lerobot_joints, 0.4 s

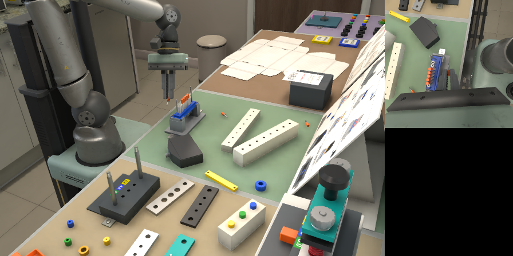R joints -26 -17 16 133 -19 73 -55, 260 105 96, 14 -40 -91, -97 -24 -5, 6. Torso joints 353. Camera 824 -751 623, -42 73 -54, 88 46 -6
{"j1.pos": -26.3, "j2.pos": -16.8, "j3.pos": 15.9, "j4.pos": 133.1, "j5.pos": -19.4, "j6.pos": 73.3, "j7.pos": -55.1, "grip.pos": 6, "t1.pos": 352.7}

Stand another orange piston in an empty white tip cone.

{"j1.pos": -32.0, "j2.pos": -22.0, "j3.pos": -1.2, "j4.pos": 131.7, "j5.pos": -9.4, "j6.pos": 69.3, "j7.pos": -66.4, "grip.pos": 0, "t1.pos": 352.2}
